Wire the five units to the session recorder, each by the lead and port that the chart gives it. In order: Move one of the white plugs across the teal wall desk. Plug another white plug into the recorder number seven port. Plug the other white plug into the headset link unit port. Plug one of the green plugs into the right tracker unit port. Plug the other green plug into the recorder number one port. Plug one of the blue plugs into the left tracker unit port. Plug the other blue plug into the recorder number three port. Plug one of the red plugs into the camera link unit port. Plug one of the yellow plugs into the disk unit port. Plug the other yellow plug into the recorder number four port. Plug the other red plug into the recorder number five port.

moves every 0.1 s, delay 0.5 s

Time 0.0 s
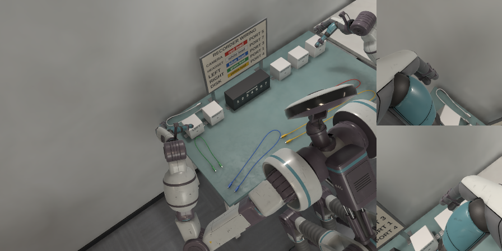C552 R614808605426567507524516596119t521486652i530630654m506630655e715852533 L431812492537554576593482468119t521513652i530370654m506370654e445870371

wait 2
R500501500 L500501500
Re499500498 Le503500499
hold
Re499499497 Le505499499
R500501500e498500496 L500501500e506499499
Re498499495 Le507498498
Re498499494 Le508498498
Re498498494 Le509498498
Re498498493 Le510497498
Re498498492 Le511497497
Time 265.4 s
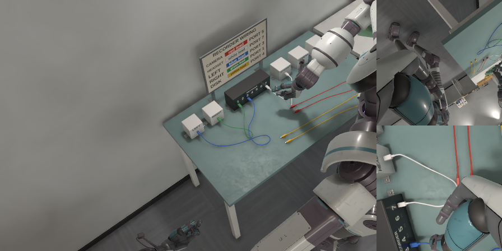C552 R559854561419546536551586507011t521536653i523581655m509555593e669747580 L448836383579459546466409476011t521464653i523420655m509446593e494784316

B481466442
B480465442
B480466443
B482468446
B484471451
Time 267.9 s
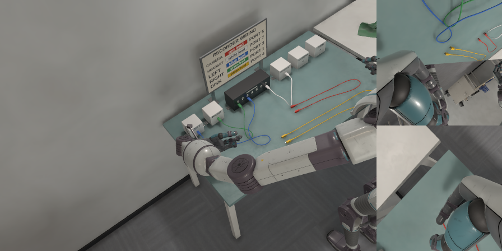C552 R678855589446545571547586481010t521537653i523579655m509555593e785747555 L497835485591459503459409495011t521464653i523420655m509446593e506784405

R483501494495518501500
R484500495495518501500
R484500495495518501500
R484500495495518501500e470505516
R484501495495518501500e471504514
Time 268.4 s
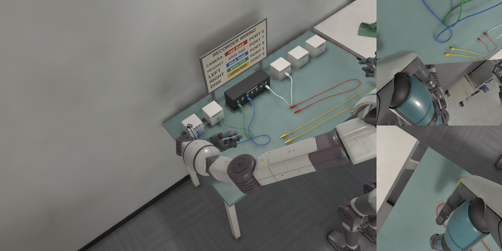C552 R672855587464550579538585464009t521537653i523579655m509555593e775750563 L497835485591459503459409495011t521464653i523420655m509446593e506784405

R483500496495518501500
R483500496495518501500
R485502496495518502500
R485501496495518503500
R485499496496517504500
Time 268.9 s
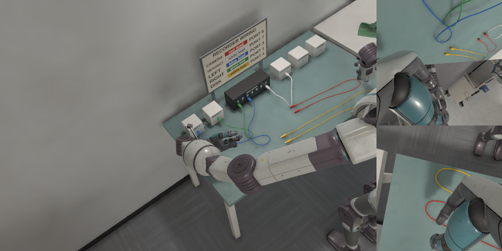C552 R665856584490556582521582446009t521537653i523579655m509555593e760754572 L497835485591459503459409495011t521464653i523420655m509446593e506784405

R486499496496517505500
R487500496496517506500
R486499497497517507500
R486499497497517507500
R487500497497517507500e497501501
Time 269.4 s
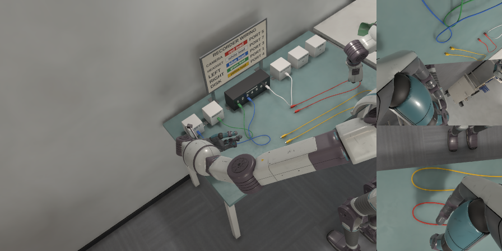C552 R657856582515564576498577436009t521537653i523579655m509555593e747757577 L497835485591459503459409495011t521464653i523420655m509446593e506784405

R487500497497516508500
R487499497497516508500
R488499497497517507500
R488499497497517507500
R487499497497517507500
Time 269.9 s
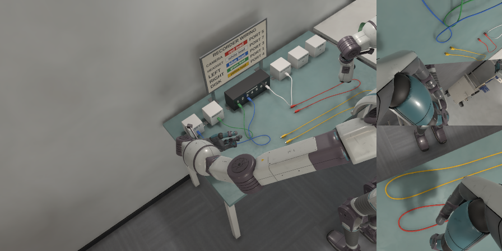C552 R651856580530571564468571437009t521537653i523579655m509555593e743760578 L497835485591459503459409495011t521464653i523420655m509446593e506784405

R488499497496517507500
R488499498496516508500
R489499498497516508500
R489499498497516508500
R489499498496516508500e506501498
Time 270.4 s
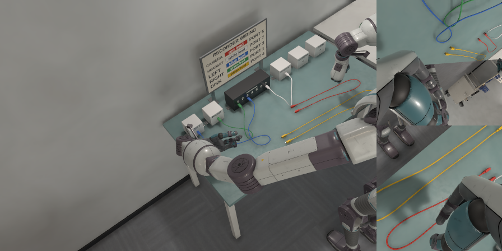C552 R644856577538578549441562448009t521537653i523579655m509555593e742762578 L497835485591459503459409495011t521464653i523420655m509446593e506784405

R490499498495515509500e509500497
R491500498494515510500
R492500498494515510500
R492499498494515510500
R492499498494514510500
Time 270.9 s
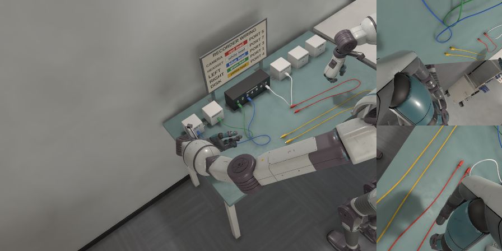C552 R638856575539586531419549466009t521537653i523579655m509555593e744764577 L497835485591459503459409495011t521464653i523420655m509446593e506784405

R492500498495514510500
R492500498495515510500
R492500498494515510500
R492500498494514510500
R492501498494515510500
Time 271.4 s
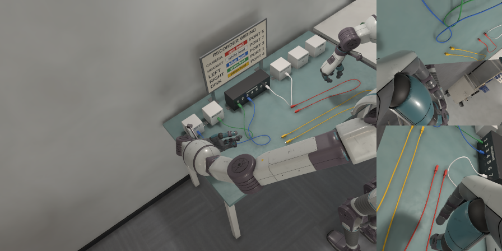C552 R632856573530595511406531487009t521537653i523579655m509555593e749765575 L497835485591459503459409495011t521464653i523420655m509446593e506784405

R493500498495515510500
R493500498495515510500
R492500497494514510500
R493502496494514510500
R493502497495515510500
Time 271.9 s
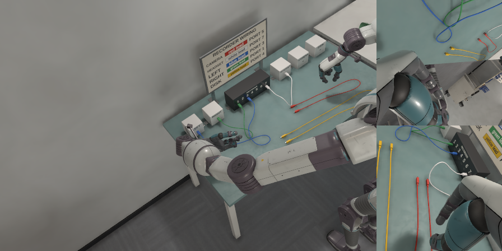C552 R627856571513599495402513512009t521537653i523579655m509555593e755768571 L497835485591459503459409495011t521464653i523420655m509446593e506784405

R493502497495515510500
R491504497494515509500e506512492
R490507496493514509500
R489511495492513510500
R490513496491514510500
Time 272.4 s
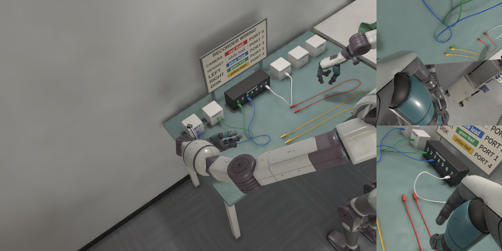C552 R622856569492598483407499538009t521537653i523579655m509555593e761772567 L497835485591459503459409495011t521464653i523420655m509446593e506784405

R489515496491514509500
R488515495491513509500
R488516495491513509500
R488516495491513509500
R488516495492514509500
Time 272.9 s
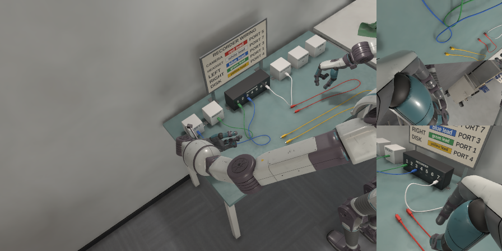C552 R615859567470592475422491562009t521537653i523579655m509555593e764780561 L497835485591459503459409495011t521464653i523420655m509446593e506784405

R488516494492514509500
R488516493491514509500
R488515494491513509500
R489514494492512508500
R491512495494510507500
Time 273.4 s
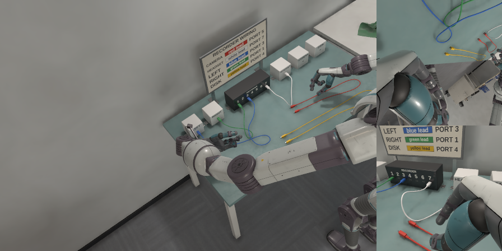C552 R608866564448580470441492580009t521537653i523579655m509555593e764796552 L497835485591459503460409495011t521464653i523420655m509446593e506784405

R494509497496507505500
R496506498498505503500
hold
hold
R499500500500500500500
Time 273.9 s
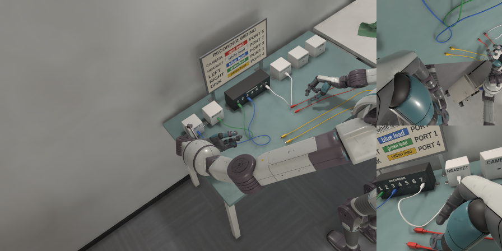C552 R601873561430565472462499592009t521537653i523579655m509555593e762817535 L497835485591459503460409495011t521464653i523420655m509446593e506784405

hold
hold
R497502501
R493505502500501500500
R487510505e486509500
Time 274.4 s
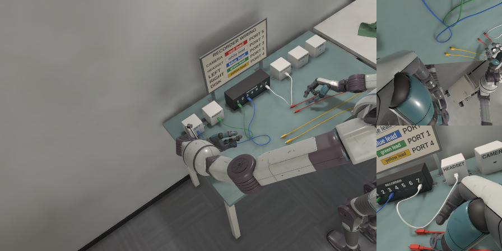C552 R600875561426562474467500594009t521537653i523579655m509555593e760824526 L497835485591459503459409495011t521464653i523420655m509446593e506784405

R483514507500501500500e481511500
R482515506500502500500e480512498
R485515504e482512495
R489513501e486511494
R492511499e490509494
R491507497e490508495
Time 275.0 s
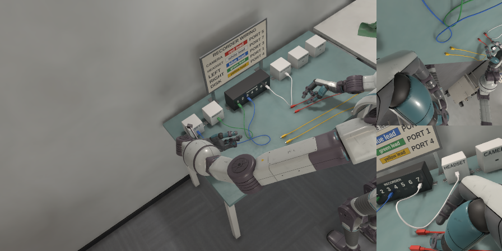C552 R596878562426562475468500595009t521537653i523579655m509555593e754828526 L497835485591459503459409495011t521464653i523420655m509446593e506784405

R489504496e490507496
R487503494e489507496
R488503494e489507495
R490504495e491506495
R492505496e492505496
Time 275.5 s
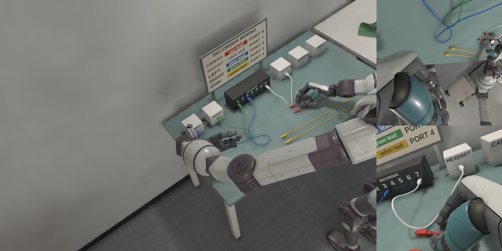C552 R589885564425562476469500595009t521537653i523579655m509555593e748832525 L497835485591459503459409495011t521464653i523420655m509446593e506784405

R495506498
R498507499t497499500
Rt496499500
hold
Rt495498500
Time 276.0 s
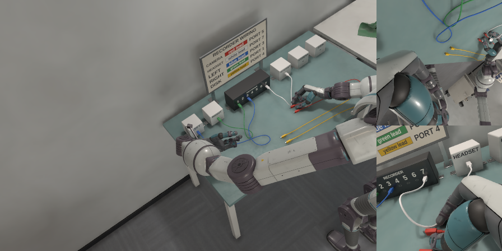C552 R583886561425562476469500595008t523538653i523579655m509555593e743835523 L497835485591459503459409495011t521464653i523420655m509446593e506784405

Rt494498500
Rt496500500i500499500
Rt497503500i500495500
hold
Rt497504500i500494500
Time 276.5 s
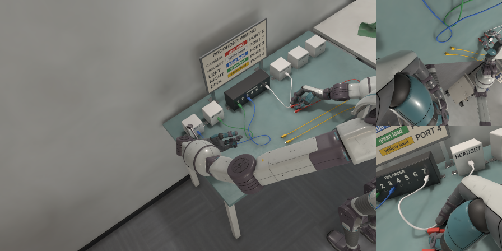C552 R582886561425561476469500595008t524538653i524578655m509555593e741836523 L497835484591459503459409495011t521464653i523420655m509446593e506784405

Rt497505500i500494500
Ri500493500
Rt497506499i501492499
Rt497506499i501491499
Rt497506499i501494499
Rt497505498i501493497
Rt498510496i502488495m500500496
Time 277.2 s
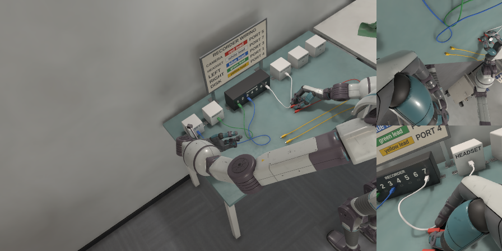C552 R582886561425561476469500595004t524540654i524574656m509555593e741836523 L497835484591459503459409495011t521464653i523420655m509446593e506784405

Rt498514495i503484494
Ri502485495m500500496
Rm500500496
Rm500500496
hold
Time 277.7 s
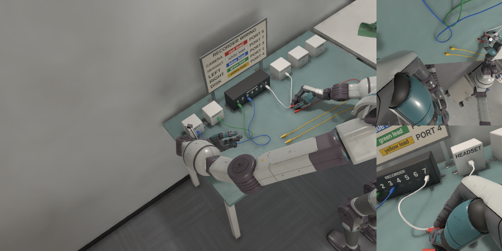C552 R582886561425561476469500595000t525544654i525569656m509555593e741836523 L497835485591459503460409495011t521464653i523420655m509446593e506784405

Rm500500496
hold
R501503500m500500496
R501500500
R502495501m500501497
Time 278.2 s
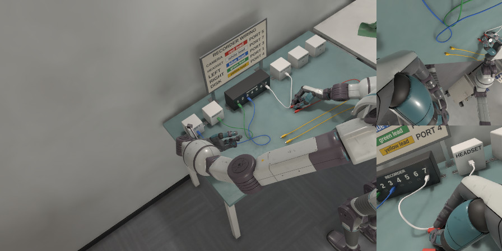C552 R582886561425561476469500595000t525544653i525567655m509555586e741836523 L497835485591459503460409495011t521464653i523420655m509446593e506784405

R504489502
R504485502t499510497i502490496
R503486501t499506499i501493498
R502490500
R501494500t500507498m500500501
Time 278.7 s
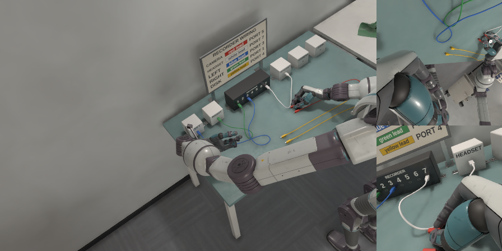C552 R582886561425561476469500595000t525544653i525568655m509555580e741836523 L497835485591459503459409495011t521464653i523420655m509446593e506784405

R501497500
hold
hold
hold
hold
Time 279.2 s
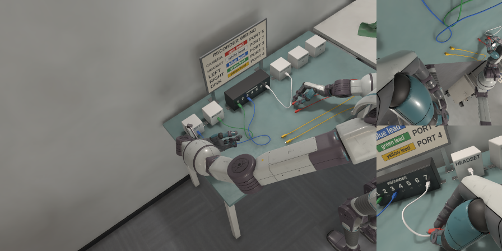C552 R583879561425562476470500595000t523544654i524569656m509556578e744833525 L497835485591459503460409495011t521464653i523420655m509446593e506784405

hold
R501502500
Rt501507498
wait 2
R500498500
R500494500
R501489501499501500500e503496505
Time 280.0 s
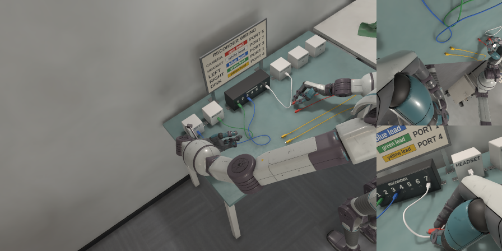C552 R584879561425562476470500595000t523544653i524569656m509556579e744833525 L497835485591459503459409495011t521464653i523420655m509446593e506784405

R502484502497502501500e504495506
R503480503494504502500e504496504
R504478505491507502500t502507498e504497501
R506478506488509502500e504499498
R507479508486510502500t502508498i501492497e504500497
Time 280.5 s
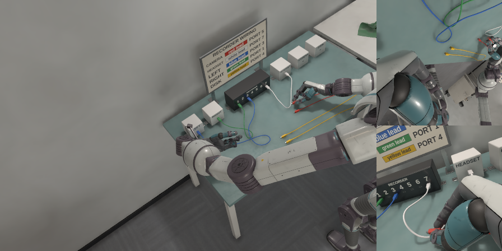C552 R584878562425562476470500595000t523544653i524569656m509556579e745833525 L497835485591459503459409495011t521464653i523420655m509446593e506784405

R508482509485511503500t501510497i501490496e503501496
R508483511485511503500t501511497i502489496
R510489513485511503500t501513496i502488496m500500499
R510492515485511503500t501514496i502486496
R511494516485511503500i502485495
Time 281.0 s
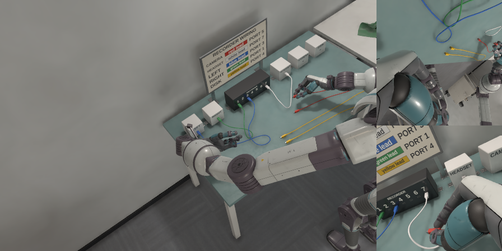C552 R586866564420555476481515597000t524544653i524569656m509556579e747831526 L497835485591459503460409495011t521464653i523420655m509446593e506784405

R511495516486511502500
R511497516486511502500t502514495
R511496517485512503500
R512496517485512503500e501501499
R512497517485511503500
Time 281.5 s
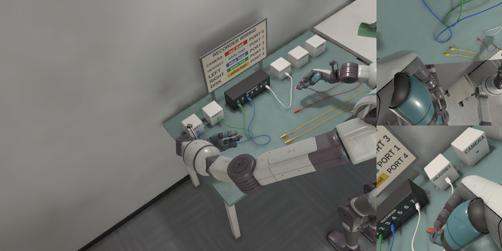C552 R591858571412543480499541591000t524545653i524568656m509556579e749832524 L497835485591459503459409495011t521464653i523420655m509446593e506784405

R512498517485511502500
R511499517485511502500
R511501516486511503500
R512503516486511503500
R513505516485511502500
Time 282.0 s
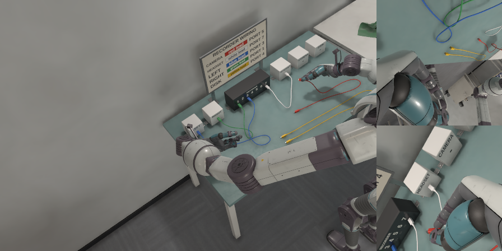C552 R597856580407534488513563577000t525544653i524568655m509556579e749833522 L497835485591459503459409495011t521464653i523420655m509446593e506784405

R512505517485511502500
R512505517485511503500
R512504517486511503500e497501499
R512505517486511502500e497501500
R511504517485511502500e494502501
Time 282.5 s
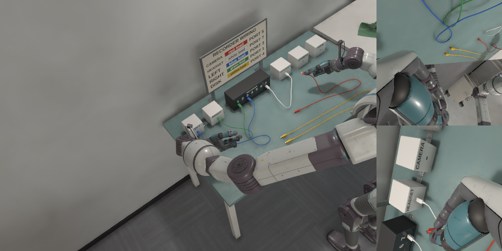C552 R603856589404527499522582553000t525544653i525568655m509556579e749834520 L497835485591459503459409495011t521464653i523420655m509446593e505784405

R511508518485511502500e493503501
R509510521487511503500e491503502
R508514524488510502500
R507517525488509502500
R506519527488509502500
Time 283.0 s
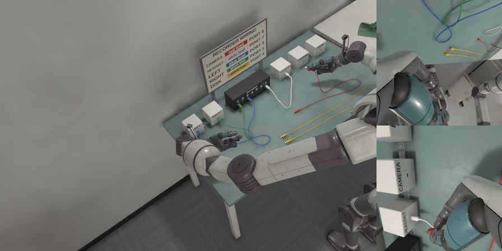C552 R610858599403523512525594523000t525544653i525568655m509556579e747835519 L497835485591459503460409495011t521464653i523420655m509446593e506784405

R505521527489508502500
R504518525491507502500
R504514521492507501500
R503511514494505500500
R502507509497503500500
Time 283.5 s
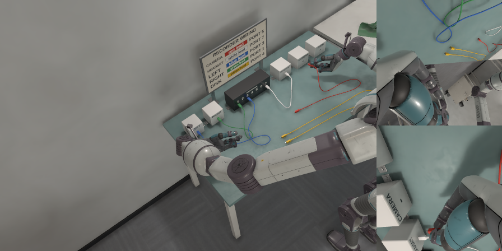C552 R616866613406522526521597491000t525544653i525568655m509556579e740837521 L497835485591459503460409495011t521464653i523420655m509446593e506784405

Rt501512497i502488496
R501501501499501500500t501507498i501492497
Ri501494498
Rt501507498m500500501
R499500501
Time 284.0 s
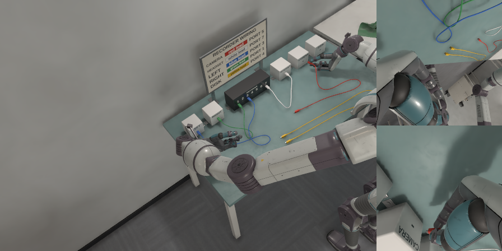C552 R618874623409524533516596475000t525544653i525568655m509556579e734837524 L497835485591459503460409495011t521464653i523420655m509446593e506784405

R498502502
R496505504500501501500
R494508506499502502500
R493509508499502503500
R494507508500502502500
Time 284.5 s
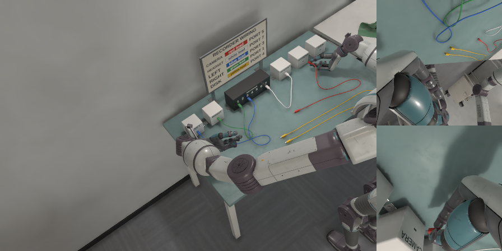C552 R618875625409524534516595473000t525544653i524569656m509556579e733838525 L497835485591459503459409495011t521464653i523420655m509446593e506784405

R495505507
R496502505
R498501502
hold
R500500500
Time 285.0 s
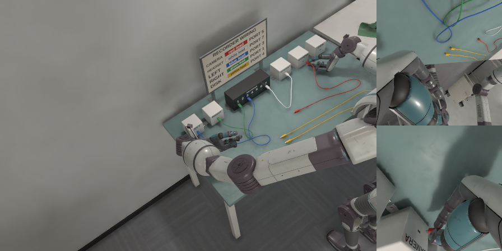C552 R616878627409522535513595472000t525544653i524569656m509556579e729838525 L497835485591459503459409495011t521464653i523420655m509446593e506784405

hold
hold
hold
hold
hold
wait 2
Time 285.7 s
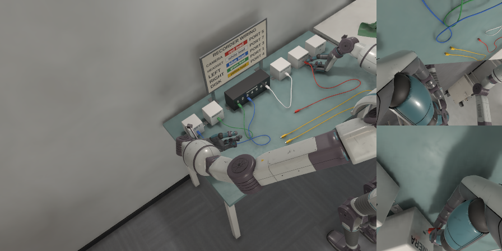C552 R614879629409522536512595472000t525544653i524569656m509556579e727838526 L497835485591459503459409495011t521464653i523420655m509446593e506784405

R498499502
R497500503499500501500
R498500503
R499501501
R499500501
R498500500
R498501500
R497501500
R497501501
R498501501t500508498i501491497
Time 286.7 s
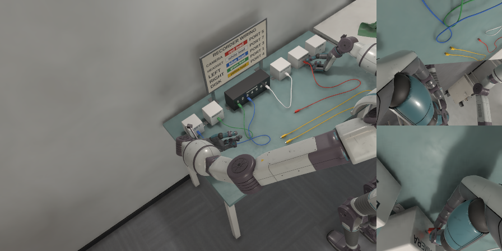C552 R613879631409521536511595472000t525544653i524569656m509556579e726838527 L497835485591459503459409495011t521464653i523420655m509446593e506784405

R498502502t501509498i502490497
Rt501510497i502488496m500500499
R498501502t502512496i502487495
Rt502513496i502485495
hold
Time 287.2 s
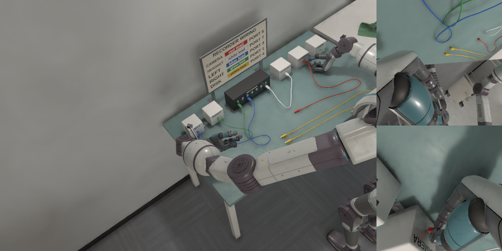C552 R612879630409521536511595472000t525544653i524569656m509556579e725838527 L497835485591459503459409495011t521464653i523420655m509446593e506784405

Rt502513496
Rt503516495i503483493
R498501503501500499500t503517494i503481492
R497502504501500498500t503518494
R498502505500500500500
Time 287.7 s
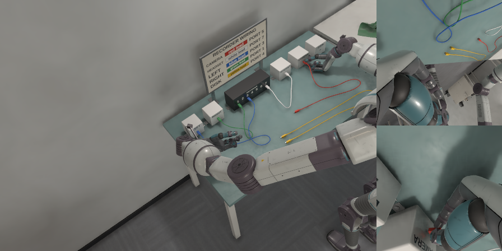C552 R612880631409521536511595472000t524545653i524568655m509556579e725838527 L497835485591459503460409495011t521464653i523420655m509446593e506784405

R498502506498500503500
R499503506497500505500
R499501506496500505500e498498503
Re498497504
R498500505499500501500
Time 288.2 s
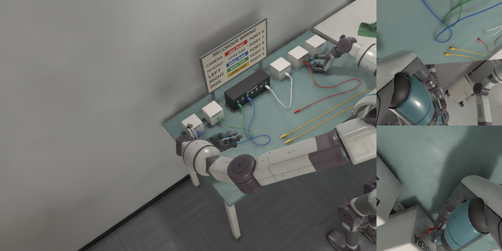C552 R612880631409522536512595472000t524545653i524568655m509556579e724838527 L497835485591459503460409495011t521464653i523420655m509446593e506784405

hold
Rt506517495
hold
hold
R498501504t504508498i502490497
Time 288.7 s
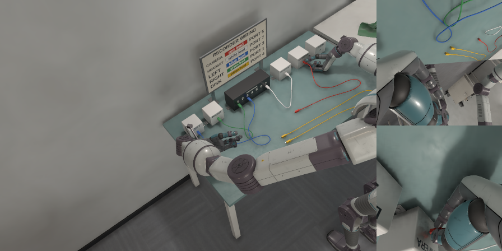C552 R612880632408518535506595468000t522546653i524569655m509556579e724838528 L497835485591459503460409495011t521464653i523420655m509446593e506784405

R499501503t500499500i500499500
R499500502i500501500
R499500501t500499500
R500500499502499498500i500500499
R501499497504498496500t501499500i500500499
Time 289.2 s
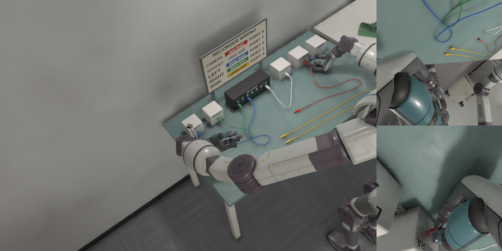C552 R612880632408518535506595468000t522546653i524569655m509556579e724838528 L497835484591459503460409495011t521464653i523420655m509446593e506784405

R501499495505497495500t500495499i499505499m500500501
R501500494505496494500t500493500i499508500m500500502
R500500495505496494500t500495500i499506500m500499509
R500498496505497494500t500499500i500502500m500499506
R500499495505497495500t500502500i500499500m499499508
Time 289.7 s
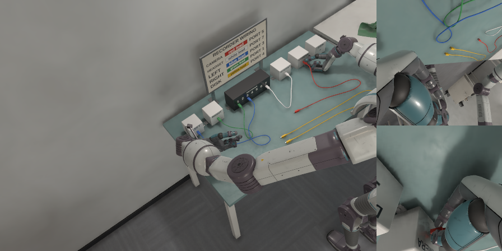C552 R612880632408519534508595470000t521543653i524571655m509556579e724838528 L497835485591459503459409495011t521464653i523420655m509446593e506784405

R500499496504497496500m499500506
R500500498502498497500m500500506
hold
hold
R500500500
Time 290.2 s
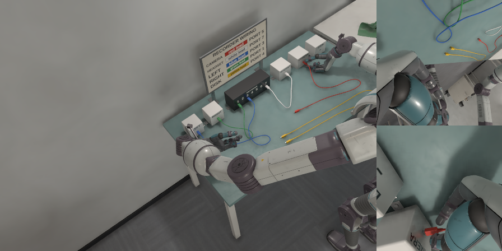C552 R613880629408526531520596480008t522538653i524578655m509555586e727837528 L497835485591459503459409495011t521464653i523420655m509446593e506784405

Ri500498500
R499501500499500502500t500503500i501495500
R499502499498500503500
R499502499498500503500t500503500i501495500
R500500501499500502500t499503500i500495500
R500500501499500502500t499503500i500495500
